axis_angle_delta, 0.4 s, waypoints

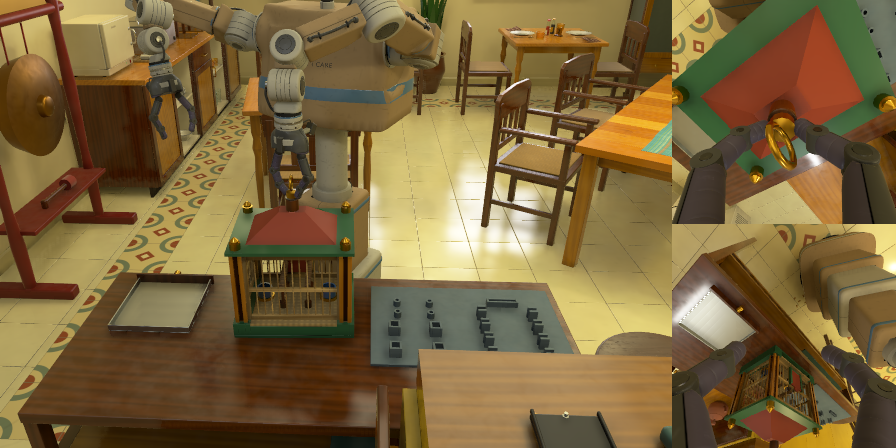R 325 -304 359, 7 24 -97, -96 26 0, 69, tips 0 -43 146, 0 42 147. L 463 151 328, 0 0 -100, 9 100 0, 18, tips 0 16 146, 0 -19 146. Base. Camera 1432 790 854, -78 -42 -47, -47 88 -1

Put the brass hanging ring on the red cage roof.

right position: 0.0 0.0 0.0; gripper: 6.9; thumb: 0.0 0.0 0.0; index: 0.0 0.0 0.0
left position: -0.1 0.1 0.0; rotation: 0.00 0.00 -1.00 50.4; gripper: 0.3; thumb: 0.0 -1.0 -0.4; index: 0.0 1.7 -0.7
base: 0.0 0.0 0.0
